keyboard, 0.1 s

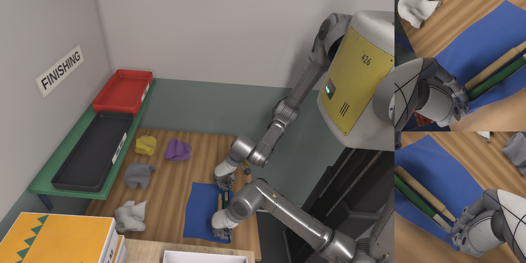R 172 831 581, 38 93 1, -93 38 -2, 0, tips 18 48 132, 25 61 136, 6 58 134, -11 55 132. L 152 831 386, 37 93 -5, 92 -38 -14, 0, tips 18 -47 132, 24 -61 135, 6 -60 134, -11 -58 131. Base. Camera 885, 3 66 75, 100 -4 0

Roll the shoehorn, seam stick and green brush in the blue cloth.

R> a5 l2 thumb 0 -1 1 L> a4 l2
